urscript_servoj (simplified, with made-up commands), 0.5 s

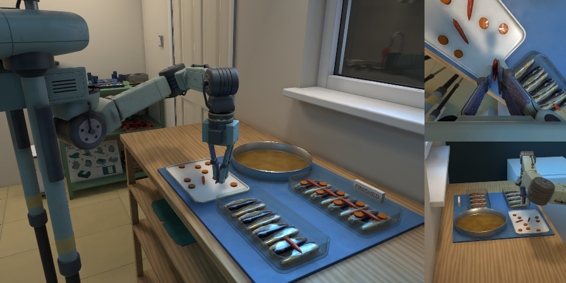R joints -9 104 75 120 -109 -96 40, 463 -320 81, 0 0 -100, 45 -89 0, 9. Torso joints 617. Base. Camera -75 -880 451, 63 70 -34, 74 -67 0
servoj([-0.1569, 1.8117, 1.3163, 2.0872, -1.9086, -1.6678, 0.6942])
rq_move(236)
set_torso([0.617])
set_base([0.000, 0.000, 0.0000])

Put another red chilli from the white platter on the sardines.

servoj([0.2017, 1.9008, 1.4746, 1.7383, -1.9129, -1.6084, 0.1625])
set_base([0.000, 0.000, 0.0001])
